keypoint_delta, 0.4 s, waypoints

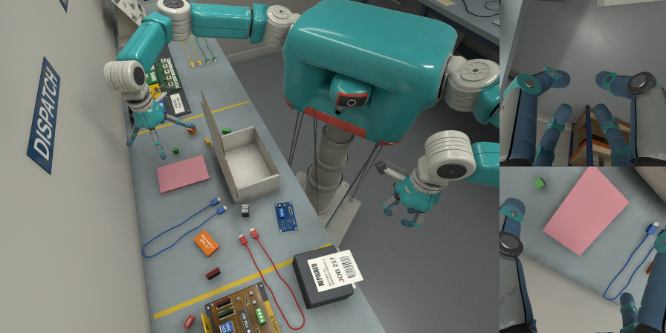R -289 569 529, 8 100 2, 23 0 -97, 126, tips 0 -73 123, 95 0 110, 0 73 123, -95 0 110. L 336 600 288, 1 100 -1, -8 1 100, 38, tips 0 26 123, 26 0 123, 0 -26 123, -26 0 123. Base. Camera 761, -4 81 59, 100 5 0

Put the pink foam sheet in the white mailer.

R512571525469501491495500499t500500500i502500499m500500500r498500499 L500500500500500504501500495t500500500i500500500m500500500r500500500 B500500500
